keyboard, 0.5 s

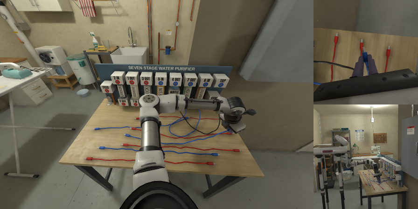R 421 498 362, 40 91 12, 28 0 -96, 13. Base. Camera 587, 0 65 76, 100 0 0

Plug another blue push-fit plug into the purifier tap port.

> a3 r65 w25 q19 x13
